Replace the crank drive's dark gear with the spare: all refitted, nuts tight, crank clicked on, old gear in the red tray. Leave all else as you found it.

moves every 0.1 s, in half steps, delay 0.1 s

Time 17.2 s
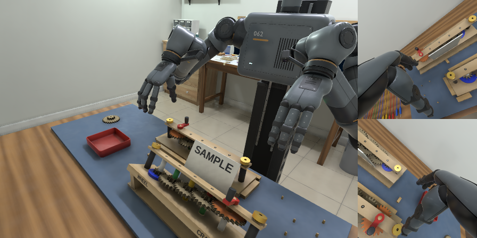C528 R487570410499600500434500425096t517487622i529606624m506607625r482607621e502570506 L565563357500600499566501575096t517513622i529394623m506393625r482393621e644580383

hold
R500494500 L500494500
R500480500e500482500 L500482500e500482500
R500468500e501466502 L500470500e503466503
R501468502e503464503 L501466502e504464502
R501480502e501478502 L501478502e501478502
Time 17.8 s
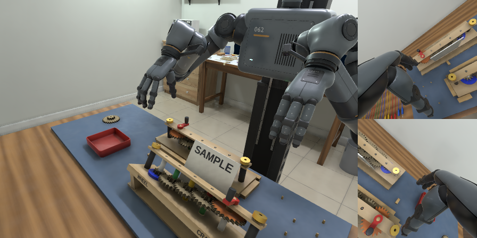C528 R487564410500600500434500425096t517487622i529606624m506607625r482607621e502565506 L565557357500600499566501575096t517513622i529394623m506393625r482393621e644574383

hold
hold
hold
hold
hold
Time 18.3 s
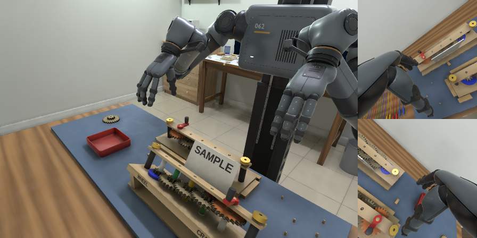C528 R487563410500600500434500425096t517487622i529606624m506607625r482607621e502564506 L565557357500600499566501575096t517513622i529394623m506393625r482393621e644573383

B498500496
B493500484
B487500469
B484501462
R501496507 L501496507 B488500471
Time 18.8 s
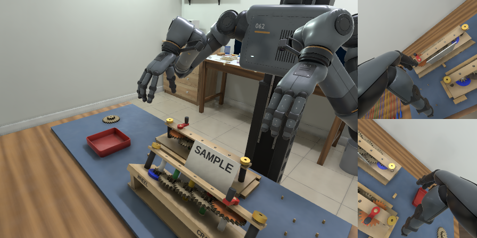C528 R485563423500600500429500430096t517487622i529606623m506607625r482607621e508564517 L559557364499600499572501570096t517513622i529394623m506393625r482393621e640573384

hold
R499502493
hold
hold
hold
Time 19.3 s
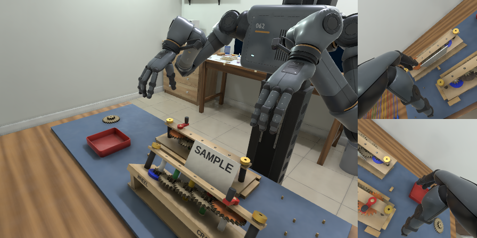C528 R485563425500600500427500431096t517487622i529606623m506607625r482607621e509564520 L558557365500600500573501568096t517513622i529394623m506393625r482393621e639573385

hold
R500500500
hold
hold
hold
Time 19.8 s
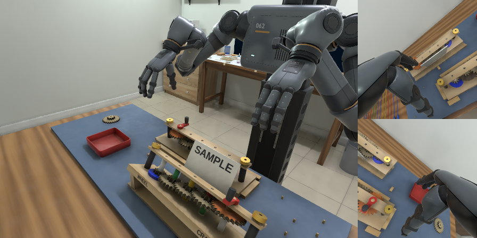C528 R485563426500600500427500431096t517487622i529606623m506607625r482607621e509564520 L558557365500600499573501569096t517513622i529394623m506393625r482393621e639573385

hold
Rr500495501
Rr502473499
Rr505441478
Rr504441453
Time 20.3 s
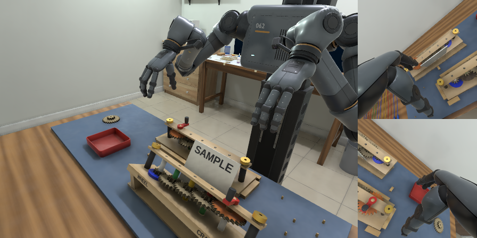C528 R485563426500600500427500431096t517487622i529606623m506607625r485575619e509564520 L558557366500600499573501568096t517513622i529394623m506393625r482393621e639573385

Rr502465449
Rr500491467
Rr500499491
Rr500500497
hold
Lr500505501
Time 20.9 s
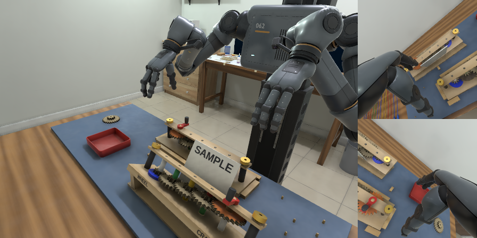C528 R485563426499600500427500431096t517487622i529606623m506607625r487540568e509564520 L558557366500600499573501568096t517513622i529394623m506393625r482393621e639573385

Lr502527499
Lr505559478
Lr504559453
Lr502535449
hold
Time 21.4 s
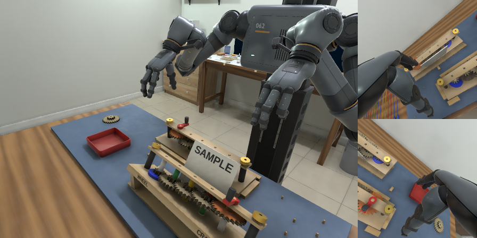C528 R485563426499600500427500431096t517487622i529606623m506607625r487540567e509564520 L558556366499600499573501568096t517513622i529394623m506393625r487460579e639573385

hold
Lr500500497
R501504499500504500500t500504501i500496501m500496500 L500504500500514500500t500496501i500504501m500504500
R506512497500518500500t500510502i499491501m500490500 L496512499500548500500t500490502i499509501m500510500r500500499
R510518496500528500500t500511501i499489501m500488500 L493520499500578500500t500489501i499511501m500512500
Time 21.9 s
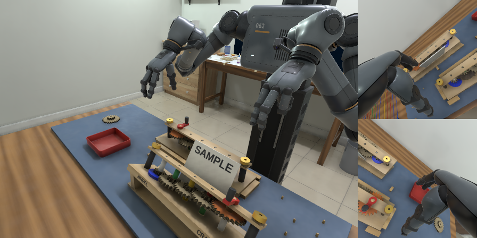C528 R486564426500600500423500436094t517491623i529601625m506603625r487540567e510564519 L558558366500600499583500556094t517509623i529399625m506397625r487460567e641573385

R511520494500530500500t500512501i499488500m500488500 L493522499501588501500t500488501i499512500m500512500
R511520494500532500500t500512500i499489500m500488500 L493522499501590501500t500488500i499512500m500512500
R511522494500532500500t500512500i499489500m500488500 L492522500501590501500t500488500i499511500m500512500
R510522496500532500500t500511500i499488500m500488500 L490522499501590501500t500489500i499512500m500512500
R510522496500534500500t500511500i499488500m500488500 L490522499500590503500t500489500i499512500m500512500e494466458
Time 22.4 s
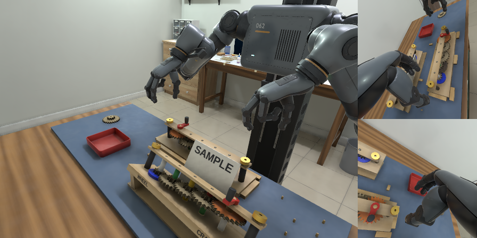C528 R489570425500600499408500461057t517510624i527583625m506583625r487540567e512568513 L555564366500600500597500476057t517490624i527418625m506417625r487460567e644570381

R511522494501534501500t500510500i499489500m500488500 L492522500500590503500t500490500i499511500m500512500e500446441
R513522493501534501500t500509500i500495500m500495500 L493522499501590501500t500491500i500505500m500505500e496434434
R514522491500530500500t500502500i500496500m500496500e482484484 L493522499501590501500t500498500i500503500m500504500e481428436
R510524496500526500500t500503500e432434509 L492522500500590500500t500497500e472422438
R503524503500522500500t500505499i500495499m500496499r500500499e431428513 L489520500500588500500t500495499i500505499m500504499r500500499e463414441
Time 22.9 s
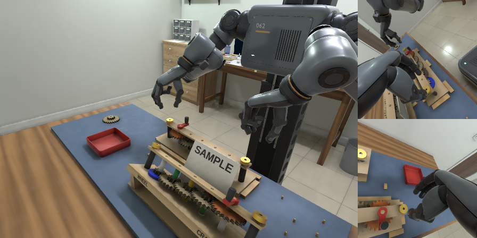C528 R492576422499600500401499490036t517520624i526572625m506572625r487540567e507563509 L553570366499600500546500411036t517480624i526428625m506428625r487460567e641553365

R501524504501518499500t500501500i500499500m500499500e465460504 L490520499500588500500t500499500i500501500m500501500r500501500e452414449
R503522500500512497500t500501500i500501500e486484497 L493522499501588501500t500499500r500500501e442420462
R504522499500510500500e492490497 L493522499501590501500r500500501e436424473
R504520499500510500500e494492497 L493522499500590500500e432428483
R503514500e494494497 L492520500499590501500e432432492
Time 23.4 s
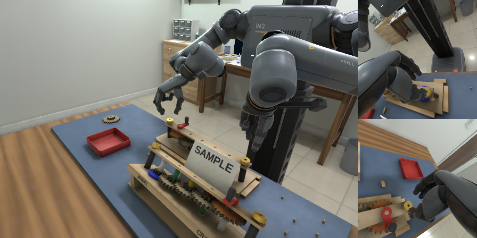C528 R493582422499600500400499503033t517522624i526572625m506571625r487540566e502557509 L551577365499600501464501407033t517478624i526429625m506429625r487460567e625532356

R501508501499504499500e496496499 L492522503499588501500e435436497
R500504500e499498499 L492522503499588501500e438438503
R500504500500502500500e500498500 L492520500499586501500e443438506
Re499498499 L494520500500582500500e451436510
R501502501 L496516501500568500500e462442510
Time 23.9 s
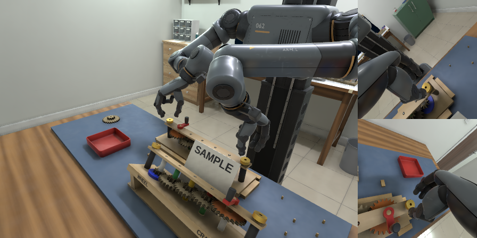C528 R493584422499600500400499506033t517522624i526572625m506571625r487540566e501556509 L549583366500600501407500462033t517478624i526429625m506429625r487460567e609515356

L497510500499542501500e477462506
L500504500499520501500e492480503
R501500499
L499498499500502500500
L500502500
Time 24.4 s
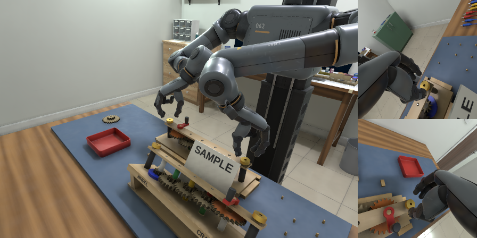C528 R493584422499600500400499506033t517522624i526572625m506571625r487540566e501556509 L548584366499600501402499483033t517478624i526429625m506429625r487460567e606509358

hold
hold
R501512499 L499512499500498500500
R503522497 L497526497
R501524499 L497528497
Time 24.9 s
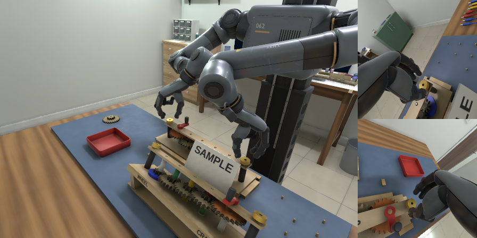C528 R493587422499600500400499506033t517522624i526572625m506571625r487540566e502557509 L548587365500600501402500482033t517478624i526429625m506429625r487460567e605511358

R500518500 L500520500
R500512500 L501510501
L501504501
L500502500
hold
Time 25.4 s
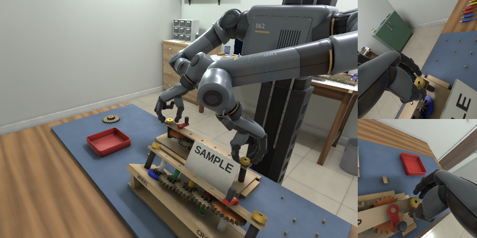C528 R493589422499600500400499506033t517522624i526572625m506571625r487540566e502558509 L548590365499600501402500482033t517478624i526429625m506429625r487460567e604513358

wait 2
Rt500503500i500497500m500497500 L500498500t500497500i500503500m500503500
R501500499t500508500i499492500m500492500 Lt500491500i499505500m500508500
Rt500505500i499490500m500495500 L499498499499498499500t500495500i499506500m500505500
Rt500504500i499495500m500495500 Lt500495500i499506500m500505500
Ri500499499m500499499 L500500500t500500499i500503500m500501500
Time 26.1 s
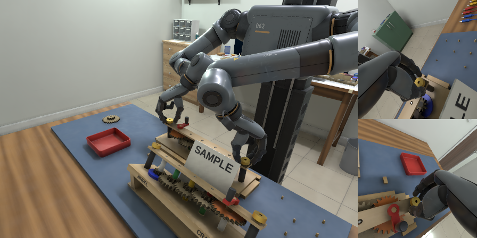C528 R493589422499600500400499506021t517527624i525564625m506565625r487540566e503558509 L547590365500600500402500481022t517472624i525434625m506434625r487460567e604513358

R501498501501492499500t501510497i500496498m500496498r500500499 L500500500499492501500t501491497i500504498m500505498r500500498
R500500500501454499500t501517495i499492498m500493497r500500497 L500500500499454501500t502481494i499509497m500509496r500500497
R500500500500414500500t501517495i499491498e473444581 L500500500501414501500t502478493i499510496m500511495e523504491
R501498501499396501500t501517495m500493498r500500497 L501498501503396500500i499511497r500500497
R501498501500392500500t502520493i499491497m500492497r500500497 L501498501501392499500t503477492i499512496m500512495r500500497
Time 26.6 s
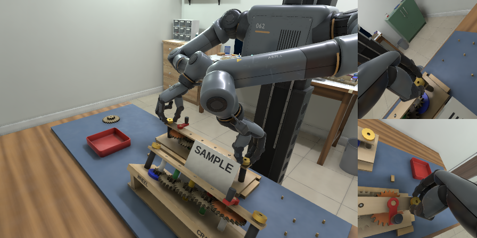C528 R493589422499600501407499463017t517529623i525563625m506563624r487540564e498548523 L548590365499600500419499441017t516469623i525436624m506436624r487460564e609514356

R501498501499390499500t502522492i499490496m500491496r500500497e487416578 L501498501500392500500r500500497e564492482
R501498501499390499500t502523492i499489496m500490496r500500497 L500496500500394500500r500500497
R501498501499394499500r500500497 L499496501501396501500r500500497
R503500500499400499500e476398501 L499498501501400501500e582480489
R501498501497410497500e473396479 L499498501501410501500t504477492r500499497
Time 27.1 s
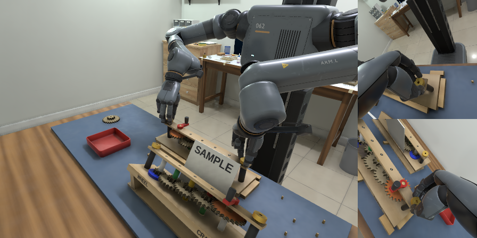C528 R494590422498600501481501402016t516530623i525563624m506563624r487540559e494525534 L548590365500600500505500400017t516470623i525436624m506437624r487460560e629511352

R499498501499420499500t504523492r500501499 L499498501501420501500
R499498501499426499500 L499498501501426501500
R500498500501424499500 L500498500500424500500m500510496r500499499
R500498500501422499500r500501499 L499498499500420500500e545460508
R503498500501422499500 L499498499500424500500
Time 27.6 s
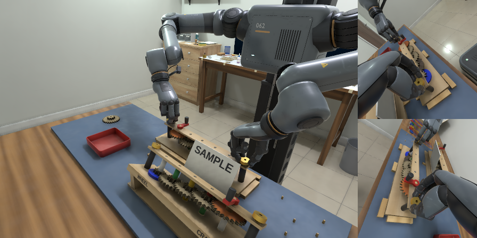C528 R494589422498600500553500415016t517530623i525563624m506563624r487541558e490518525 L548590365500600500573500431017t517470623i525436624m506437624r487458557e644503353

R503498500501432499500e489518449 L499498499499434501500e523462508
R501498499501442499500 L499498499499444501500
R501498499500448500500 L499498499501448501500
R501498499500446500500 L500498500501448501500
R503500500503440500500 L500500500500442500500
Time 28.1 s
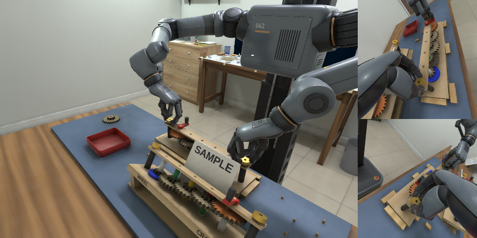C528 R493589422499600498591500458016t517530623i525563624m506563624r487542557e488522513 L548589366501600501598500481017t517470623i525436624m506437624r487458557e650499355

R503500500503434500500 L500500500499434501500e523536500
R503498500501428501500 L500498500500428503500
R501498501501414501500e503496426 L497500500500414503500
R501500501501400501500 L497500500500400500500
R501500501503394500500e511498421 L499498499500394500500
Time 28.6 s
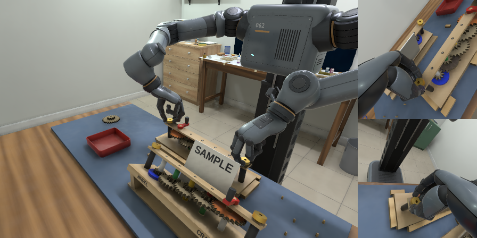C528 R493589422500600498596501527016t517530623i525563624m506563624r487542557e488524494 L548589366500600501587499549017t517470623i525436624m506437624r487458557e650510354

R501498501503392500500e511474429 L496500499499392501500e419544487
R501498501503390503500e510442431 L497500497499390499500
R500498503503394503500e508440452 L499498499499396499500
R500498503501426501500 L499500499497428497500
R500498503501464501500 L500500500497464497500
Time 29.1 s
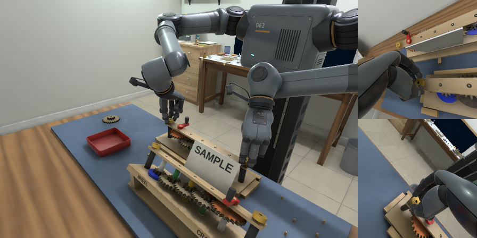C528 R494589422501600499533501595016t518530623i525563624m506562624r487542557e490514480 L547589366498600501509499600017t516470623i525437624m506437624r487458557e630522353

R499498504501486501500 L500498500500486497500
hold
hold
R501498504t501519493i499492497m500493497r500501499 Lt503481494i499508498m500508497r500499500
R503498503t500507498i500497499m500497499r500501500 L500500500499500501500t501492498i500503499m500503499
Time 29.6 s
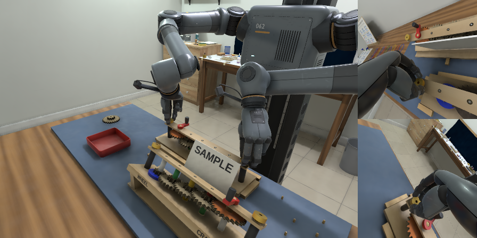C528 R494589422501600499523501597017t518529623i525563624m506562624r487542557e490514480 L547589366499600501499499600017t516470623i525437624m506437624r487458557e628522353

Rt500499500i500501500m500501500r500499500 Lt500501500i500499500m500499500r500501500
R501498501501508501500t500499500i500501500r500499501 L501500501500508500500t500501500i500499500m500499500r500501500
R501498501501546501500t500499500i500502500m500502500e499500507 L500500500501546499500t500501500i500498500m500499500e537474494
R501498501500586500500t500499500i500503500m500503500 L500498500500588500500t500502500i500498500m500498500
R501498501500604500500t500496500i501506500m500506500r500500501 L503498503500606500500t501505500i500495500m500495500r500500501
